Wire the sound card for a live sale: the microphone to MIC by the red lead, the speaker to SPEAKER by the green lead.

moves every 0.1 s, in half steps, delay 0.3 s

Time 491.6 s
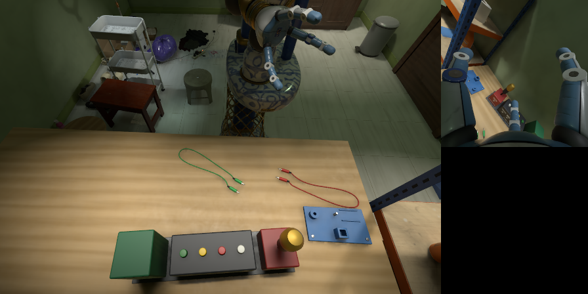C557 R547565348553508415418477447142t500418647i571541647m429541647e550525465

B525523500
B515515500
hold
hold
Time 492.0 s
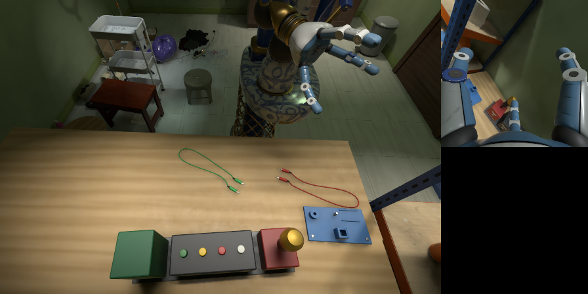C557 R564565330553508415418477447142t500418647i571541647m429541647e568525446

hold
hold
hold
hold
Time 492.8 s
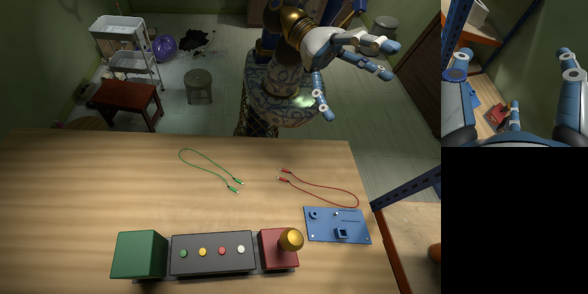C557 R566565328553508415418477447142t500418647i571541647m429541647e569525445

R500564475530512510500t500507500i491495500m509495500
R499570471532514510500t500505500i491495500m509495500
R499572471533516509500t500505500i491495500m509495500
R499574471533518509500t500506500i491495500m509495500
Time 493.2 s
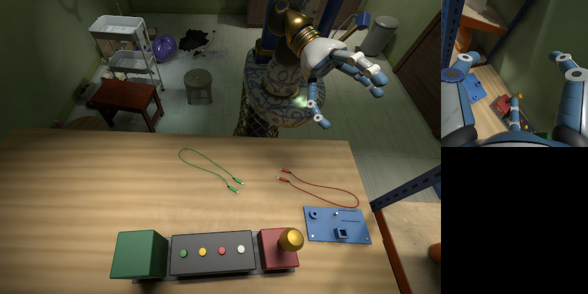C557 R566574324548523415417481448122t500431647i560534647m440534647e569525442

R501574471533520507500t500507500i491495500m509495500
R501574471531522506500t500508500i490494500m510495500
R501576473528524505500t500508500i490494498m510494498
R502576476526528503500t500508499i490494493m510494493
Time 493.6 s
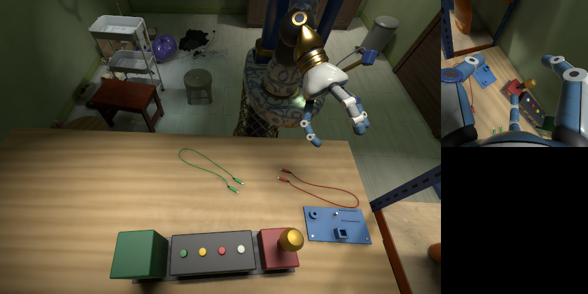C557 R565593317534549420412488455098t500439647i548528647m452528647e566523433

R504574478522530502500t500508500i490494489m510494489
R503570480518532503500t500509499i490494488m510494488
R504566485515534504500t500511493i490495492m510494492
R505562489512536503500t500512489i490495496m510494496
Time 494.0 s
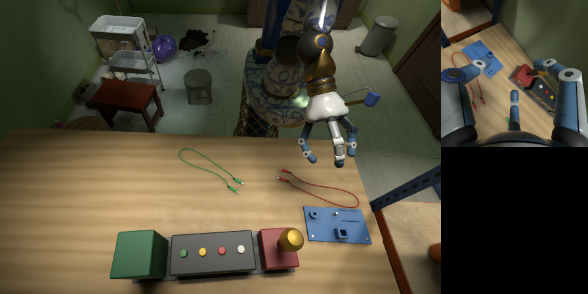C557 R565610311518566427405493471071t500450647i535520642m465520642e563523421

R506556493510538503500t500512488i491495499m509495499
R505552497508538502500t500511493i496497500m505497500
R506548502508538502500t500508497i496497500m504498500
R505544505508536502500t500506499i497498500
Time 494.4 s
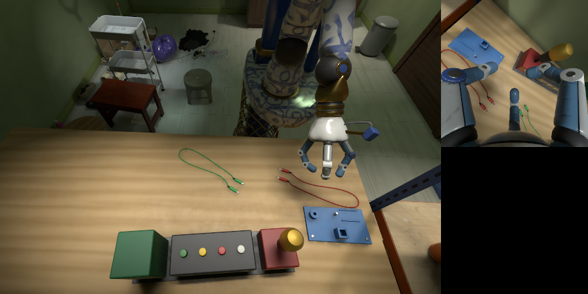C557 R565624308498574432400493495042t500464638i522513633m478513633e561524409

R506542510508536500500t500505499m502499500
R503540511507536498500t500504500
R503538513507536498500t500502500
R504536516506538500500t500504498i496498497m504498497
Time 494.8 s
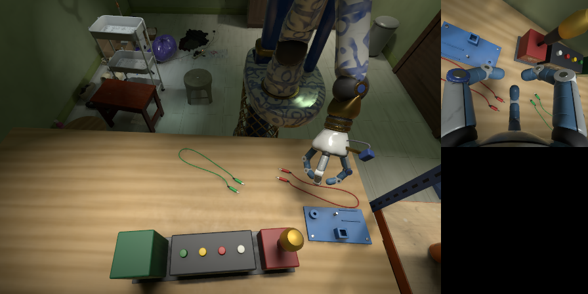C557 R566634308482577439402492519029t500474633i518510633m482510633e562527400

R505534520506538500500t500502500i500501500m501500500
R505534520505536497500t500502499i498499499m502499499e504520460
R505534522507536498500t500504498i495497497m505497497
R504532524507536498500t500501501i501500501m499500501
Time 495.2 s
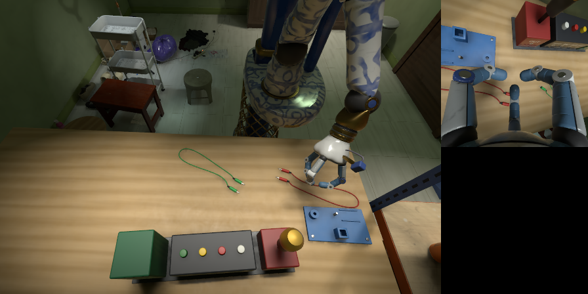C557 R566642312467580450411492545023t500478632i516509632m484509632e563531390

R506532524506536500500
R504532524508536500500
R504534524508536500500i502501501m498501501
R504534524508536500500
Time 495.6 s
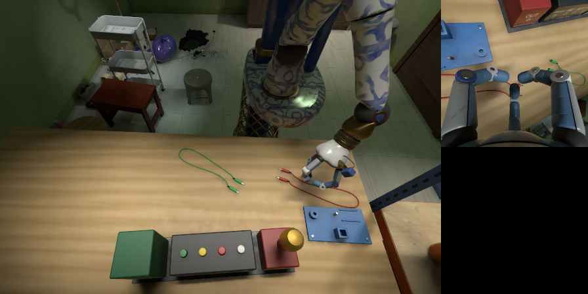C557 R567650318455583466429490570017t500482632i514508631m486508631e566536380

R506532524510536501500
R506532524511536499500
R506534526511536499500
R506532526511534499500
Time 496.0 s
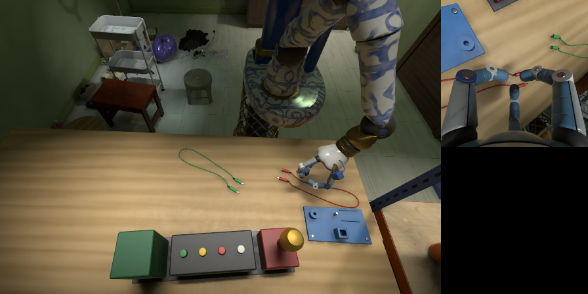C557 R567658323448584485451485586022t500481633i516509632m484509633e568543371

R506530524511534499500
R505528522511532499500
R504522517508524500500
R503514511506516500500
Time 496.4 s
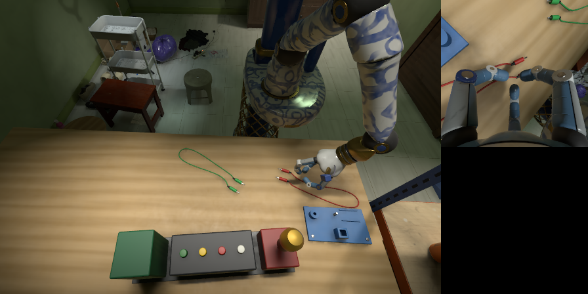C557 R569665330448585506476479595022t500481633i516509633m484509633e569550364

R503506505502508499500
R499502502
hold
hold
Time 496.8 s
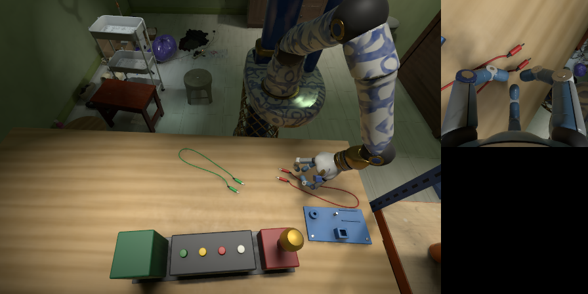C557 R570669333450584519491473596022t500481633i516509633m484509633e569553361

R488508507500502500500
R478516515500506500500
R472520520500508500500
R475522518500506500500
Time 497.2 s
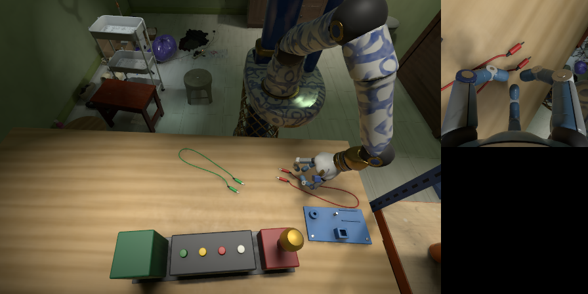C557 R570669333450585519492474596022t500481633i516509633m484509633e568553361

R479524515500504500500
R485524509
R493522504500502500500
R498518501
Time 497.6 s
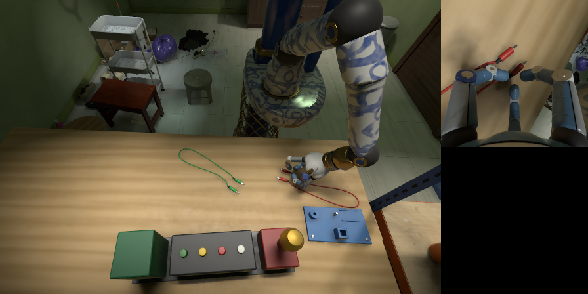C557 R564674337451585521496473596022t500481633i516509633m484509633e566554360

R500510500
hold
hold
Rt500505500i496498500m504497500
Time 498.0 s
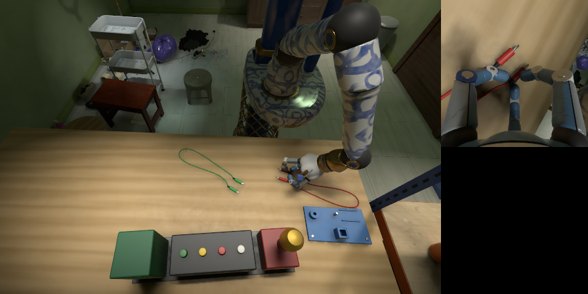C557 R563678338451585522498474596021t500481632i516509633m484510632e566557358

hold
Rt500505500i496498500
Rt500504500i496498500m503497500
Rt500504500i499500500m503497500
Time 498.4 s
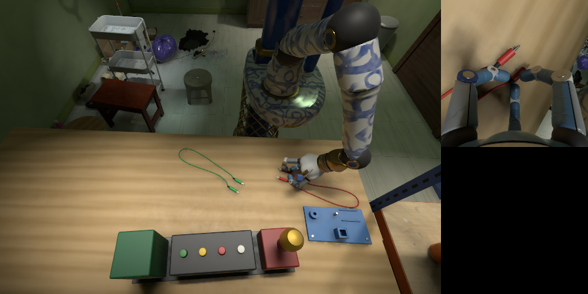C557 R563678338452585522498474596015t500485632i514508633m487508632e566557358

Rt500504500i501500500m504497500
Rt500502500m499500500
Rt500502498i494497497m504497497
Rm504496496
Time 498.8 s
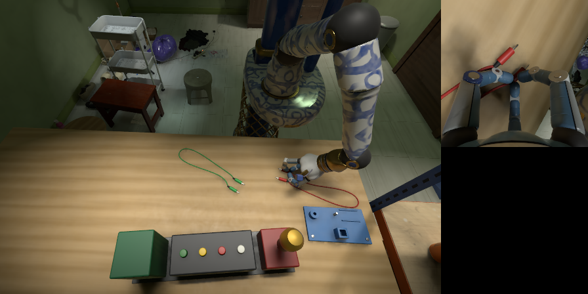C557 R563678338451585522498473596010t500489633i513507633m489507633e566557358

Rt500503498i493497497
Ri496498499
Rt500504497
Ri498499500
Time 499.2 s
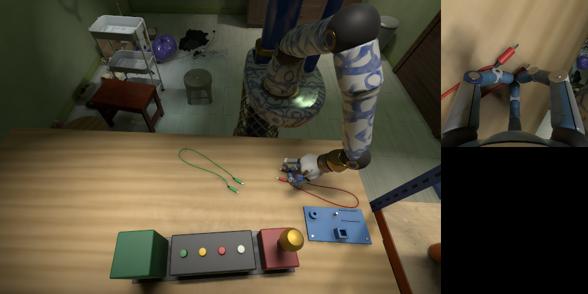C557 R563678338451585522498473596008t500489633i511506631m490507632e566557358

Ri499499501
R500494500
R499480502t500503498i497498499
R498468499500496500500m505496497
R497462495500490500500t500504498i496498498
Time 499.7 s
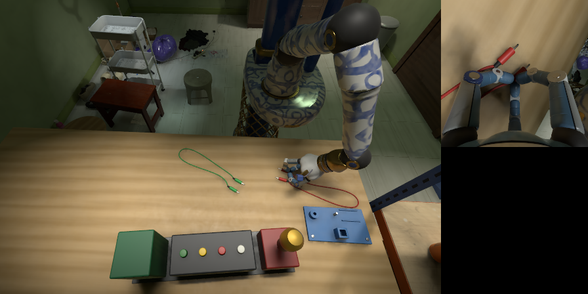C557 R563678338451584522498473596006t500490632i510506631m490507632e566557358

R496464491500484500500i496498498m507495496
R497472489500480500500t500505497i496498498m508495495
R496482491500480500500t500506496i496498498m509494494
R496488493500484500500t500507496i496498498m509494493
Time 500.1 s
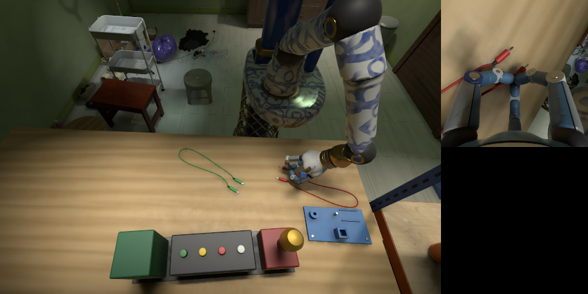C557 R562671337450585518491474596004t500490633i507504630m490506633e565551362

R497492495500490500500t500507495i496497497m509493492
Rt500508495i495497497m510492492
Rt500509494i494496496m511492491
hold
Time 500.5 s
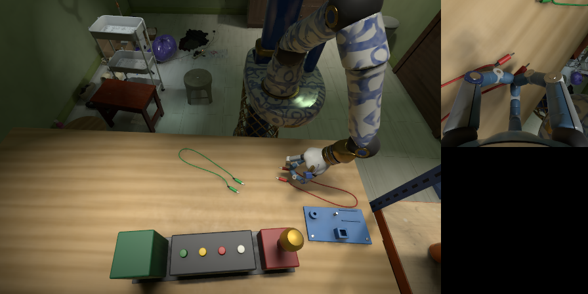C557 R561668336448585513480474594002t500491633i505503629m491507633e565549364

Rt500510493i493496494m513491489
R499496498500496500500
R497490495498490499500t500511492i492495493m514490488
R494484490498480499500
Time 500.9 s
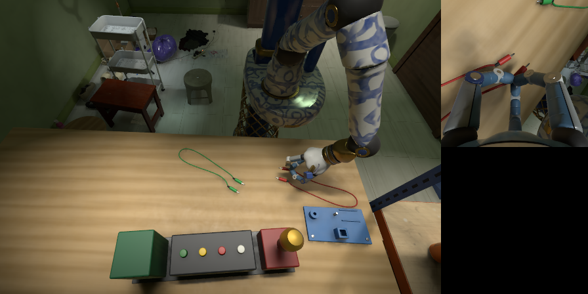C557 R561668335448585512479474594001t500491633i505503629m492507633e565549365

R489480485498470499500t500512492i491494493m515489487
R487480480498466499500t500512491i490493492m516488486
R486482476498464499500t500513491i489493491m517488485
R484486475498462501500
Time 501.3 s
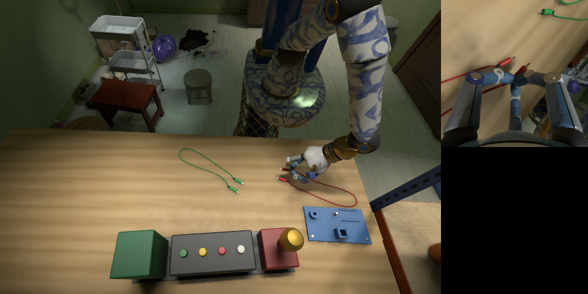C557 R560665333447585504465475590001t500492633i505504629m492507633e565545368

R484488475498462501500
R482490473498462501500t500514489i487492489m519487483
R480494472498462499500m519487482
R480496472496462499500
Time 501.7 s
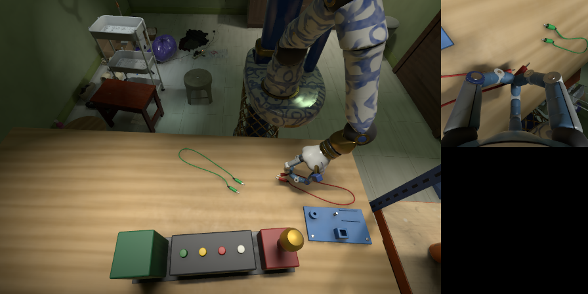C557 R557661327448585488442476577001t500492633i505504630m492507634e563542372

R480496474496460499500t500515489i487491488m519486482
R480496474498462501500t500516487i485490486m521485479
R480498474498462501500t500517486i484490484m522485477
R480500474498462499500t500517487i485490486m521485479
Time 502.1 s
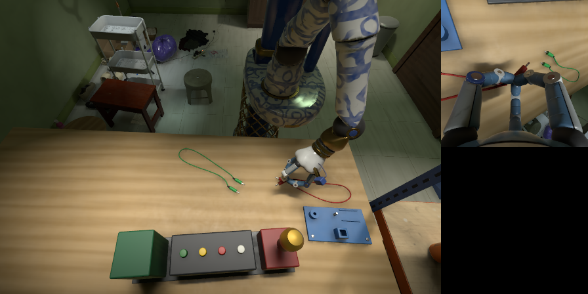C557 R553661320455584472421477557000t500492633i504504630m492507634e560539376

R477500476500462500500t500518485i483489483m523484476
R477502477500462500500t500519484i482489482m524484475
R479502478500462500500
R478504480498462499500m524483474
